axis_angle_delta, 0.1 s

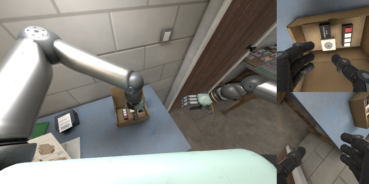R 421 -357 154, 15 51 -85, 24 81 53, 65, tips 0 -42 145, 23 41 147, 0 41 147, -23 41 147. L 423 -1 159, 24 -2 -97, 2 100 -2, 31, tips 0 26 145, 23 -24 147, 0 -24 147, -23 -24 147. Base. Head -3 52. Camera 131 -5 706, 61 -3 -79, -5 -100 0

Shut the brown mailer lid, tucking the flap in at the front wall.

right position: -0.1 -0.1 0.0; gripper: 6.6; thumb: 0.0 -0.1 0.0; index: 0.0 0.0 0.0; middle: 0.0 0.0 0.0; ring: 0.0 0.0 0.0
left position: -0.1 -0.1 0.0; rotation: 0.76 -0.61 0.21 0.1; gripper: 3.1; thumb: 0.0 0.0 0.0; index: 0.0 0.0 0.0; middle: 0.0 0.0 0.0; ring: 0.0 0.0 0.0
base: -0.8 -1.2 3.9
head: -0.2 -0.1
